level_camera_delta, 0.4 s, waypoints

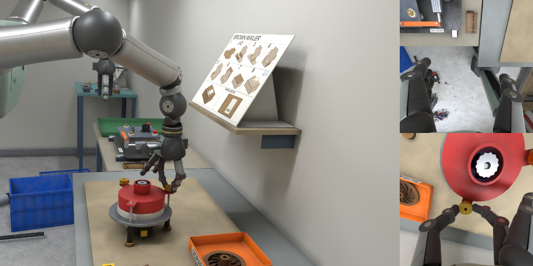R -56 417 1068, 1 100 0, -68 1 73, 21, tips 0 -21 145, 23 101 130, 0 18 146, -23 100 131. L -376 260 1629, 0 100 0, 24 0 -97, 126, tips 0 76 145, 23 -74 147, 0 -74 147, -23 -74 147. Base. Camera 572, 2 23 97, 100 -8 0

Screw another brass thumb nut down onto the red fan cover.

R501500500501608500485t500518493i500488509m500478490r500490508 L500500500500500500500 B500500500
